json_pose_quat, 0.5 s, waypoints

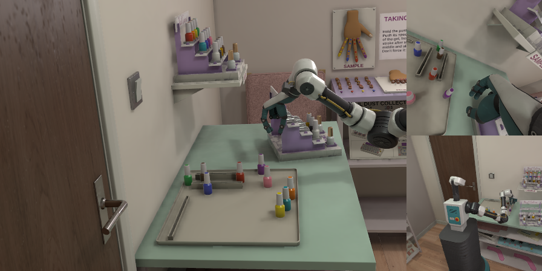R 524 -489 151, 1 0 -100, 87 -49 1, 23, tips 15 28 125, 24 66 126, 6 66 125, -10 40 66, -22 39 60. Base. Camera 587 1176 691, 10 -94 -31, -99 -8 -8
{"arm": {"position": [0.524, -0.489, 0.151], "rotation": [0.002, 0.864, 0.504, 0.003], "gripper": 0.023, "thumb": [0.015, 0.028, 0.125], "index": [0.024, 0.066, 0.126], "middle": [0.006, 0.066, 0.125], "ring": [-0.010, 0.040, 0.066], "little": [-0.022, 0.039, 0.060]}, "base": [0.000, 0.000, 0.000]}

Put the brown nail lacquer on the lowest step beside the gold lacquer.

{"arm": {"position": [0.524, -0.488, 0.151], "gripper": 0.024, "thumb": [0.014, 0.027, 0.124], "middle": [0.006, 0.067, 0.125], "ring": [-0.010, 0.041, 0.066], "little": [-0.021, 0.039, 0.060]}, "base": [-0.004, -0.075, 0.091]}
